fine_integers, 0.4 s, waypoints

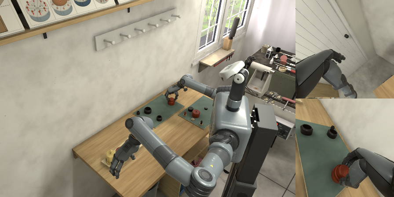R 418 -606 936, 0 0 -100, 100 8 0, 40, tips 11 18 123, 26 73 125, 6 74 125, -14 43 56. L 507 339 1230, 0 -1 -100, -56 -83 0, 96, tips 17 13 122, 29 -106 123, 6 -107 125, -18 -107 121. Camera 236 1042 2169, 18 -78 -60, -97 -24 2
41782,-60564,93613,-21308,-23060,58,3960,1097,1777,12323,2595,7348,12463,560,7426,12455,-1358,4305,5626,50696,33926,123049,29978,-9168,80,9600,1686,1264,12196,2906,-10598,12349,560,-10690,12459,-1799,-10703,12099

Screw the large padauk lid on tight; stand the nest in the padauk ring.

40404,-59881,95446,-21049,-23298,61,7070,1573,324,12332,2745,8977,12472,560,9088,12464,-1341,4015,6502,50711,33906,123041,29978,-9167,79,9600,1684,1264,12196,2906,-10598,12349,560,-10690,12459,-1799,-10703,12099
